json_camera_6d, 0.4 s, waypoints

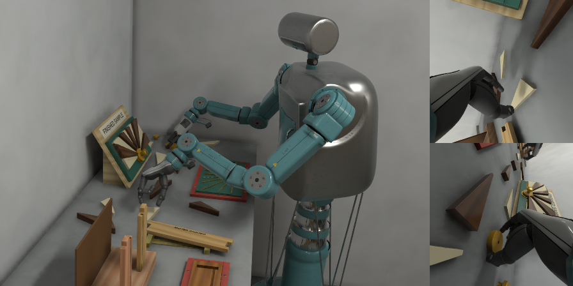R -197 5 2184, -56 70 45, -35 29 -89, 39, tips 15 8 125, 15 82 125, 6 43 75. L -211 189 1553, -14 97 -21, 99 11 -11, 25, tips 15 -19 124, 15 -75 126, 6 -43 74. Base. Camera 1529, 7 -94 -34
{"right": {"position": [-0.197, 0.005, 2.184], "rotation": [0.754, 0.651, -0.082, -0.349, 0.292, -0.891], "gripper": 0.039, "thumb": [0.015, 0.008, 0.125], "index": [0.015, 0.082, 0.125], "middle": [0.006, 0.043, 0.075]}, "left": {"position": [-0.211, 0.189, 1.553], "rotation": [0.086, 0.226, 0.970, 0.987, 0.114, -0.114], "gripper": 0.025, "thumb": [0.015, -0.019, 0.124], "index": [0.015, -0.075, 0.126], "middle": [0.006, -0.043, 0.074]}, "base": [0.000, 0.000, 0.000]}

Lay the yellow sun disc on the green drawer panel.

{"right": {"position": [-0.197, 0.005, 2.183], "rotation": [0.758, 0.645, -0.093, -0.354, 0.287, -0.890], "gripper": 0.030, "thumb": [0.015, 0.015, 0.125], "index": [0.015, 0.073, 0.125], "middle": [0.006, 0.044, 0.074]}, "left": {"position": [-0.212, 0.193, 1.554], "rotation": [0.080, 0.227, 0.971, 0.987, 0.120, -0.110], "gripper": 0.025, "thumb": [0.015, -0.018, 0.125], "index": [0.015, -0.075, 0.126], "middle": [0.006, -0.044, 0.075]}, "base": [0.000, 0.000, 0.000]}
